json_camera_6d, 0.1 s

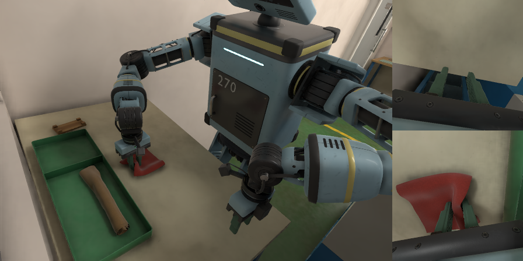R -227 125 841, -9 79 60, -73 36 -58, 20. L 115 241 584, -15 82 55, 77 -25 58, 38. Base. Camera 1465, 15 -82 -55
{"right": {"position": [-0.227, 0.125, 0.841], "rotation": [0.680, 0.492, -0.543, -0.727, 0.360, -0.584], "gripper": 0.020}, "left": {"position": [0.115, 0.241, 0.584], "rotation": [-0.615, -0.514, 0.598, 0.774, -0.246, 0.584], "gripper": 0.038}, "base": [0.000, 0.000, 0.000]}

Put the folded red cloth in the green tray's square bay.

{"right": {"position": [-0.222, 0.124, 0.847], "rotation": [0.681, 0.487, -0.547, -0.728, 0.365, -0.581], "gripper": 0.010}, "left": {"position": [0.114, 0.241, 0.584], "rotation": [-0.615, -0.514, 0.598, 0.774, -0.246, 0.584], "gripper": 0.038}, "base": [0.000, 0.000, 0.000]}
